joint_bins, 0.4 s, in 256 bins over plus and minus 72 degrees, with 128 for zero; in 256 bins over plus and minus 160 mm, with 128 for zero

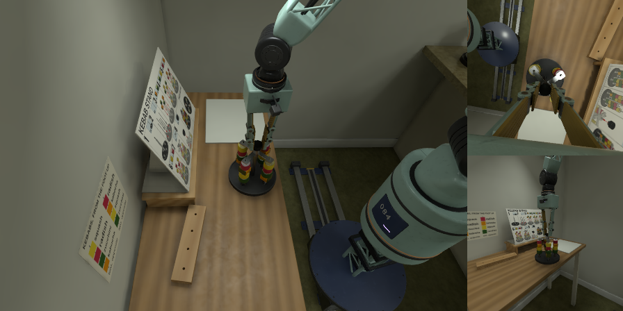R joints 29 26 125 0 29 -110, 546 -285 200, 0 0 -100, 99 -15 0, 31. Torso joints 158. Base. Camera 821 286 874, -20 -61 -77, -96 26 5

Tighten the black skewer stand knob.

128 128 128 128 128 189 0 128 128 128 128
